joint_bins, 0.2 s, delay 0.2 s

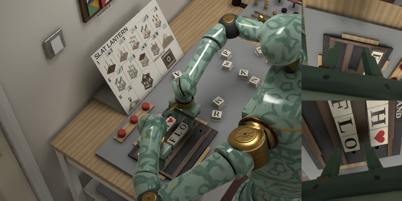R joints 92 1 -106 92 109 -89 28, 400 54 67, 0 -1 -100, 100 0 0, 44. L joints 80 70 -84 130 110 -103 1, 368 291 121, 0 -1 -100, 100 -1 0, 44. Torso joints 318. Base. Camera -166 949 1457, 41 -50 -76, -81 -58 -5

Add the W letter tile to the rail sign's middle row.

130 164 125 154 120 130 115 102 128 128 128 128 128 128 128 101 128 128 128 128
